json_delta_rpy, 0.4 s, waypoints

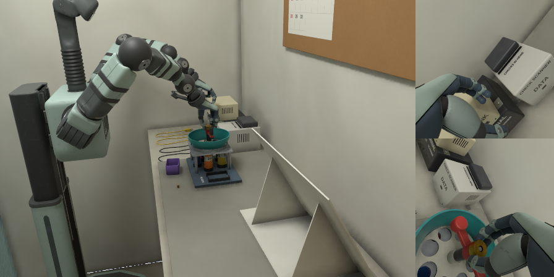R 500 -26 187, 0 0 -100, 91 42 0, 19, tips 12 23 104, 20 54 105, 5 55 104, -8 34 53. L 540 259 197, 1 0 -100, -100 1 -1, 45, tips 12 -10 105, 20 -68 105, 6 -68 105, -9 -34 55. Base. Camera 288 -1310 620, 15 93 -35, 98 -18 -5

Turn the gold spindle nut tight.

{"right": {"position": {"x": 1.0, "y": 2.1, "z": 0.1}, "rotation": {"roll": -0.2, "pitch": -0.2, "yaw": -44.9}, "grip": 0.03, "thumb": {"thumb_x": 5.3, "thumb_y": 15.7, "thumb_z": -4.8}, "index": {"index_x": -1.6, "index_y": -7.5, "index_z": -1.7}, "middle": {"middle_x": -0.2, "middle_y": -7.7, "middle_z": -2.8}, "ring": {"ring_x": 0.0, "ring_y": 0.0, "ring_z": -3.1}}, "left": {"position": {"x": 0.0, "y": 1.4, "z": -0.6}, "rotation": {"roll": -0.1, "pitch": 0.0, "yaw": 0.0}, "thumb": {"thumb_x": 0.1, "thumb_y": -0.2, "thumb_z": 0.0}, "index": {"index_x": 0.0, "index_y": 0.4, "index_z": 0.0}, "middle": {"middle_x": 0.0, "middle_y": -0.1, "middle_z": 0.0}, "ring": {"ring_x": 0.0, "ring_y": 0.1, "ring_z": -0.1}}}
